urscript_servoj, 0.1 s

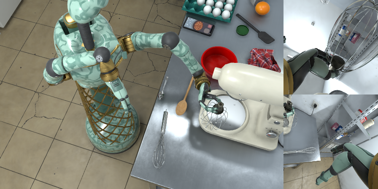R joints 153 -1 75 55 120 93 -127, 379 14 1235, 0 0 -100, 100 0 0, 81, tips 13 -10 103, 18 89 104, 3 90 105. L joints 136 25 -27 96 -50 88 -68, 530 350 1128, 89 33 31, -32 94 -8, 23, tips 14 -20 105, 20 -57 106, 5 -54 105. Torso joints 669. Camera 866 -111 2273, -41 17 -90, 45 89 -3
servoj([2.6752, -0.0196, 1.3137, 0.9580, 2.0930, 1.6298, -2.2082]) # right
rq_move(0) # right
set_thumb([0.013, -0.010, 0.103]) # right
set_index([0.018, 0.089, 0.104]) # right
set_middle([0.003, 0.090, 0.105]) # right
servoj([2.3811, 0.4352, -0.4799, 1.6770, -0.8751, 1.5365, -1.1881]) # left
rq_move(183) # left
set_thumb([0.014, -0.020, 0.105]) # left
set_index([0.020, -0.057, 0.106]) # left
set_middle([0.005, -0.054, 0.105]) # left
set_torso([0.669])

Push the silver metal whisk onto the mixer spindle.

servoj([2.3668, 0.5217, -0.5190, 1.6201, -0.9463, 1.5673, -1.1684]) # left
rq_move(230) # left
set_thumb([0.017, -0.049, 0.093]) # left
set_index([0.018, -0.039, 0.100]) # left
set_middle([0.005, -0.044, 0.100]) # left
